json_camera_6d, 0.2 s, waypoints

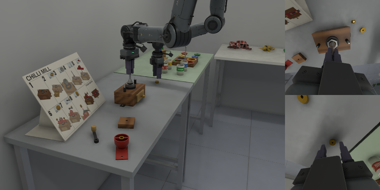R 94 -126 1680, 0 92 38, -38 -36 85, 46. L -67 -126 1394, 0 92 38, 68 -28 67, 9. Base. Camera 581, 0 -92 -38
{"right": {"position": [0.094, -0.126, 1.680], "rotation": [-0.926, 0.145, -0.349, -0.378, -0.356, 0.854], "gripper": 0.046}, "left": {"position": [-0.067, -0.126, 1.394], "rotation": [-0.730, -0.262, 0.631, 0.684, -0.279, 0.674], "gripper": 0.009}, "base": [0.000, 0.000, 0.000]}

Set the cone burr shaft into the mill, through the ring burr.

{"right": {"position": [0.094, -0.126, 1.680], "rotation": [-0.926, 0.145, -0.349, -0.378, -0.356, 0.854], "gripper": 0.046}, "left": {"position": [-0.068, -0.122, 1.396], "rotation": [-0.736, -0.257, 0.627, 0.677, -0.280, 0.680], "gripper": 0.000}, "base": [0.000, 0.000, 0.000]}
